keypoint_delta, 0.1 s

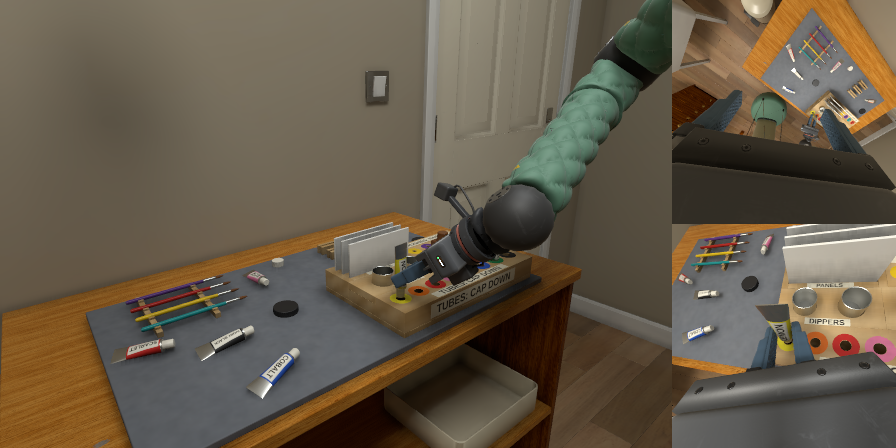R 103 303 646, -64 61 47, 60 1 80, 22. L -305 -221 533, 0 100 0, 45 0 89, 110. Camera 403, -1 31 95, 100 3 0

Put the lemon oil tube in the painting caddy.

R500507500503499503498500496 L500500500
